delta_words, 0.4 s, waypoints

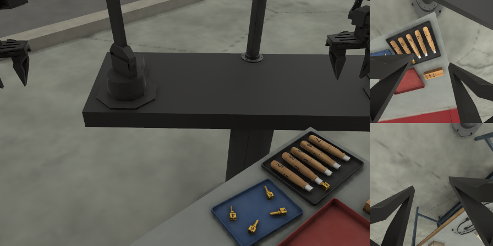R -439 488 762, 10 99 -2, 100 -10 1, 58. L 416 470 770, 2 100 -6, 100 -2 6, 59. Camera 722, 0 63 78, 100 0 0

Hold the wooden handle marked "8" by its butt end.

R right 63 down 1 near 18 tipaway 1 cw 2 tipright 5 close 8 L left 45 down 42 near 23 tipaway 1 ccw 11 tipleft 1 close 7
